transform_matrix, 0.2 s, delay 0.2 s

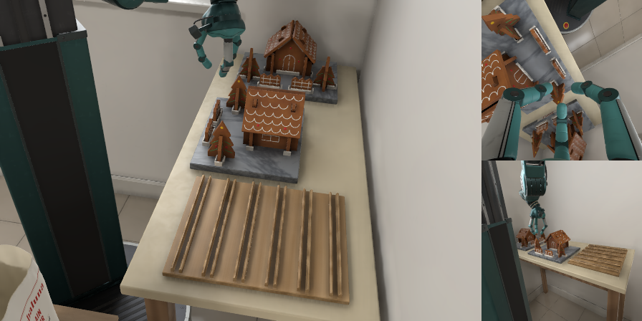R -14 402 174, -14 1 -99, -96 23 14, 37, tips 0 -26 153, 23 13 152, -23 14 152. Base. Camera 823 -107 658, -64 45 -62, 54 84 5
matrix: -0.225 -0.965 -0.137 -0.014 -0.974 0.226 0.010 0.402 0.021 0.135 -0.991 0.174; gripper: 0.037; thumb: 0.000 -0.026 0.153; index: 0.023 0.013 0.152; middle: -0.023 0.014 0.152
base: 0.000 0.000 0.000

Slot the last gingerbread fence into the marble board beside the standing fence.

done
